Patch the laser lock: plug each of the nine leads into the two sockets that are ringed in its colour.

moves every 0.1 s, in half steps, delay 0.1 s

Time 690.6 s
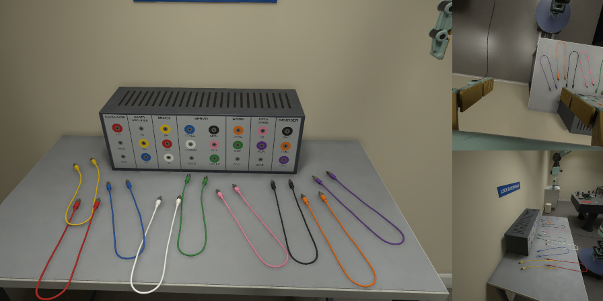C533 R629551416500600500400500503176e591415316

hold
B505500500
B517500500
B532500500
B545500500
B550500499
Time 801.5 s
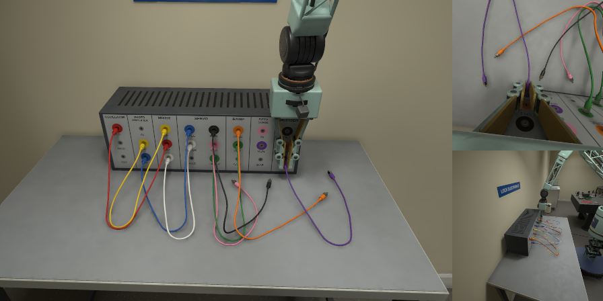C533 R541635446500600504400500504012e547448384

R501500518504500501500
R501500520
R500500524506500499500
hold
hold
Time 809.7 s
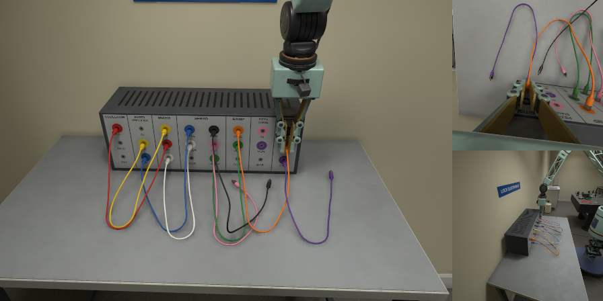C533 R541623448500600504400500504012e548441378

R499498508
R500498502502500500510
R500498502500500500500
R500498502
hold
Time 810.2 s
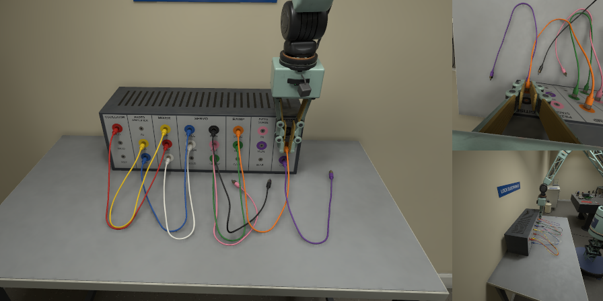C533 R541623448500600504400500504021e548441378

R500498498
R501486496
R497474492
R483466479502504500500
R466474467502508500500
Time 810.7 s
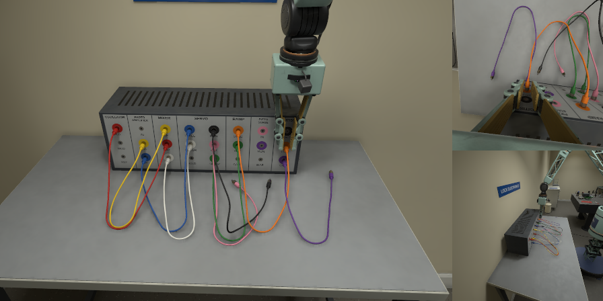C533 R541619447500600505400500504022e548439376

R453504459502514500500
R449538462502520498500
R460574472502524498500
R475592480504524501500
R489590490504518501500
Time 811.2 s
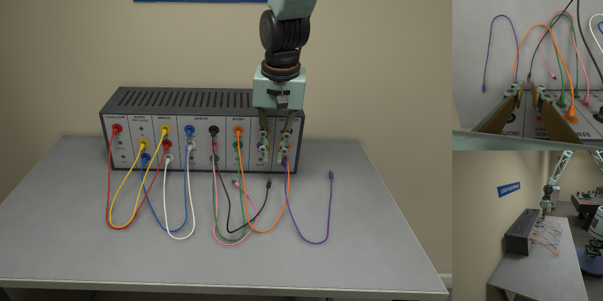C533 R530627438503600508402501521022e539438374

R495574495502512500500
R498548500502506500500
R502530500
hold
R500502500
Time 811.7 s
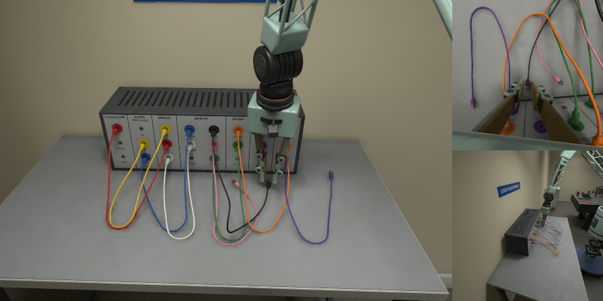C533 R529642437503600509404500528022e535449383

hold
hold
R500514500502498500500
R502524500504496499500
R502528500504498499500
R500520500
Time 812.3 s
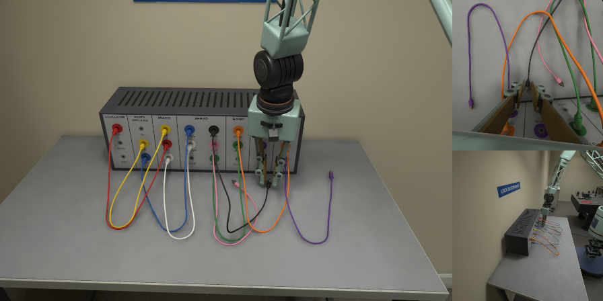C533 R529645437503599511404500527022e535451385

R500512498
hold
hold
R500500500500500500478
hold
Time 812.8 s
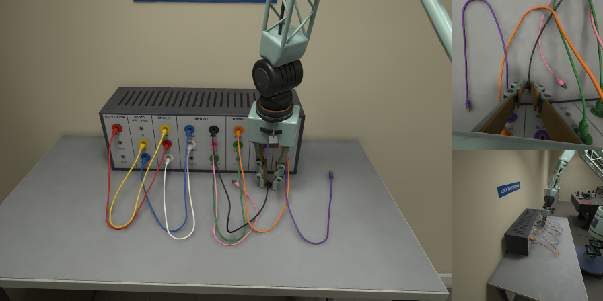C533 R529647437503599512404500527022e535453386

hold
hold
hold
hold
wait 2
R500488498
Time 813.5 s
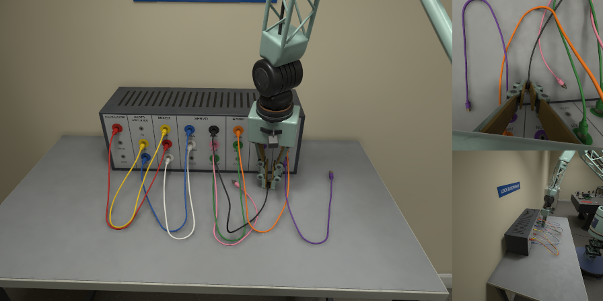C533 R529647437503599512404500527012e535453386

R499470494500498500500
R501442490500494500500
R504418488498488500500
R511402492496484501500
R519398497494480501500
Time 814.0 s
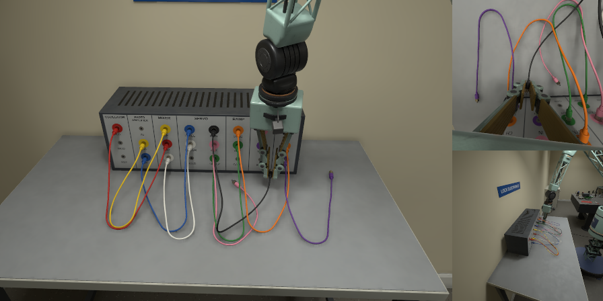C533 R530634435503599513402500521012e536444379

R532406513494478501500
R543418526496480499500
R545438535496486499500
R538456532498492500500
R522476529
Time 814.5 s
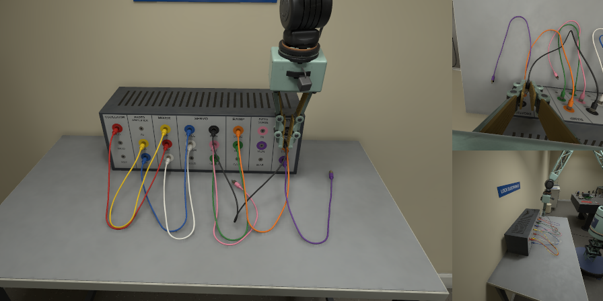C533 R540611441500600509400499504012e548430367

R509490522
R502498512
R501502504
hold
hold
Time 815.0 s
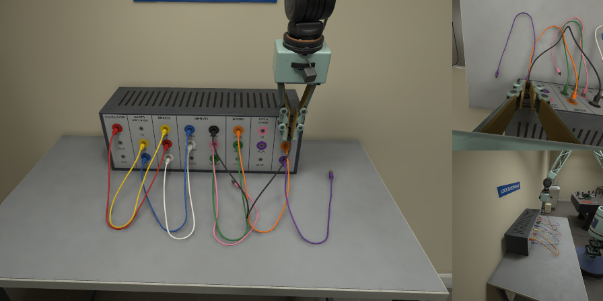C533 R541610444500600510400500504012e548430367

R499500504
R501500508
R500500512
R500500514
R500500516
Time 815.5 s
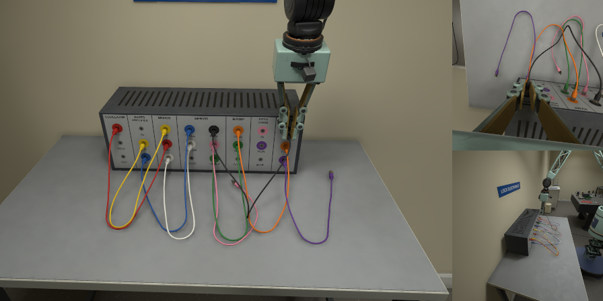C533 R541610446500600509400500504012e548431368

R501500518502498500500
R501500518504498501500
R501500518506500501500
R500500516
hold
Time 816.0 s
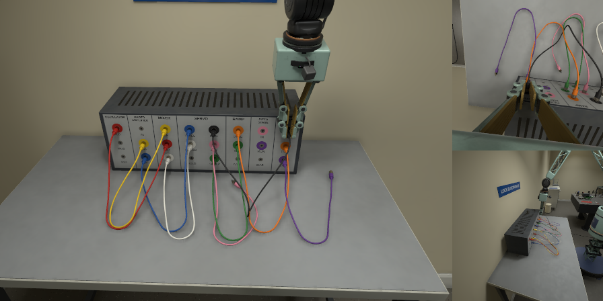C533 R541610448500599510400500504012e549432369

hold
R499500508502500500500
R500500502500500500510
R500500500
hold
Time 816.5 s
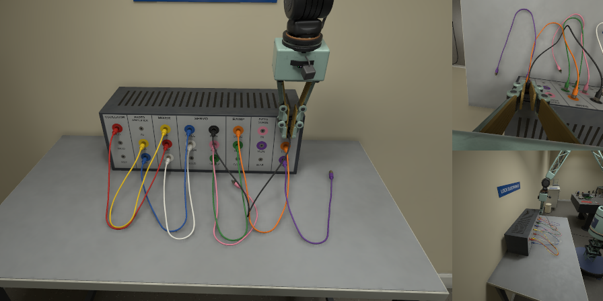C533 R541610448500600509400500504012e549432369

hold
hold
hold
R500498500
R500488498
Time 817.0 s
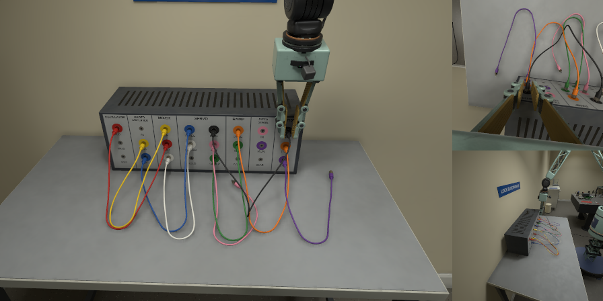C533 R541610448500600509400500504022e549432369

R501478494
R512470490
R524472485
R549496485498504500500
R567526484498508500500
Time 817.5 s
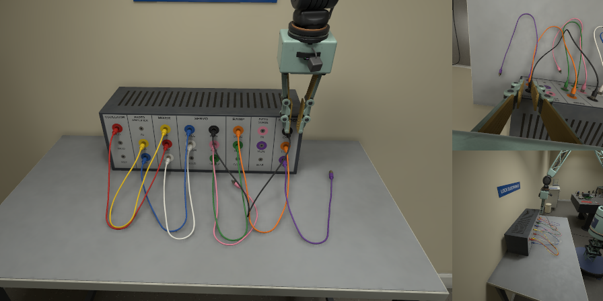C533 R545604445500600510400500504022e550428365

R577554487496510501500
R581562488496512499500
R580568491498512500500
R578570493498512500500
R575570499498510498500
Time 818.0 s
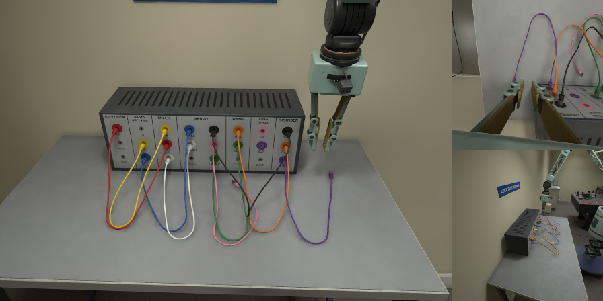C533 R565619442500600507401499514022e562434372

R566566506498510498500
R546560519498508498500
R528554530498508498500
R512552530
R505550523
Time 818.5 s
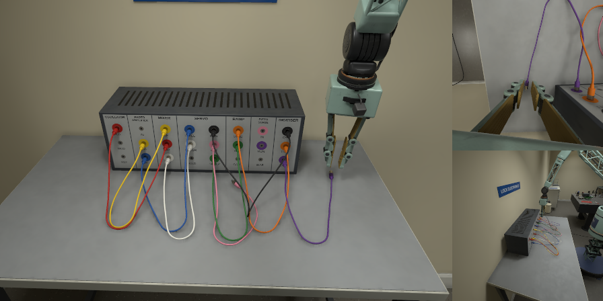C533 R578635446500600504402499522022e572447383

R500536512
R497522506
R498510500
hold
hold
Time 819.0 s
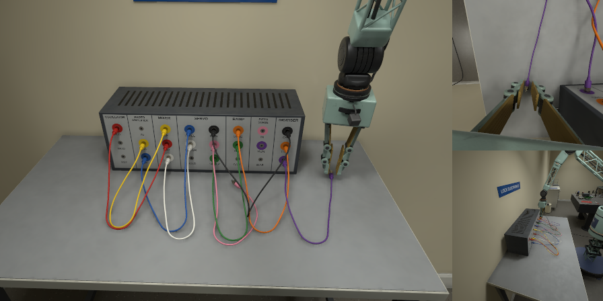C533 R578642449501600505402500522022e572454389

hold
R500510500
R500522500500502500500
R500526500
R500520500
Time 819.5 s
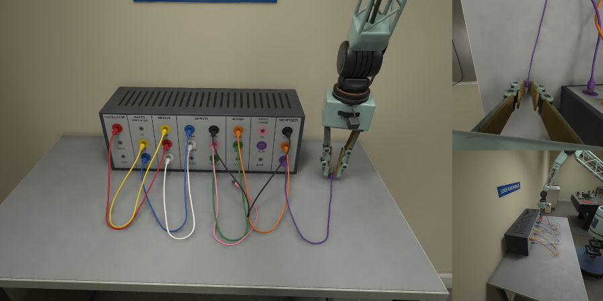C533 R578645449501600505403500523022e572456390

R500510498
hold
hold
R500500500500500500478
hold
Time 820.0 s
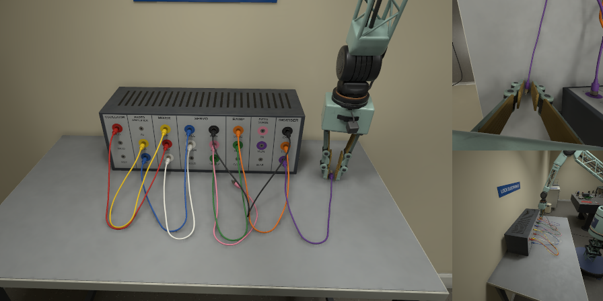C533 R578647448501600505403500523022e573457391

hold
hold
hold
hold
R500488500
R500470498
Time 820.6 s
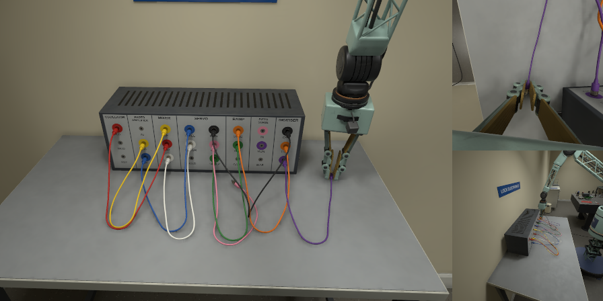C533 R578647448501600505403500523012e573457391

R500444488500498500500
R497424477
R488414470500496500500
R474414470498494500500
R451420475496494499500
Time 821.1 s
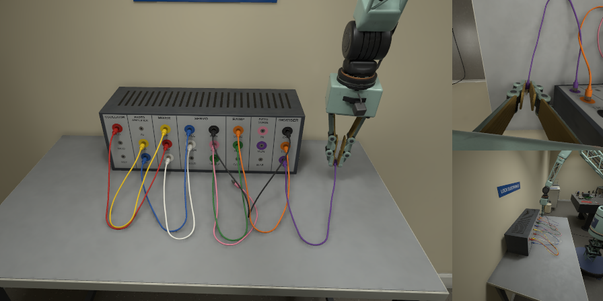C533 R577630444501600507402500520012e571445382

R430426482496492499500
R415432488496492499500
R410438493498492502500
R408442497498492502500
R403446498497492504500
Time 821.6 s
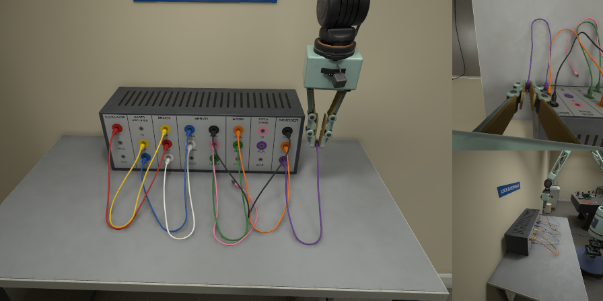C533 R557611440502600506401501514012e559431369

R399454499498492502500
R399466501498492502500
R402492508498492502500
R413522514499494504500
R435556517499494504500
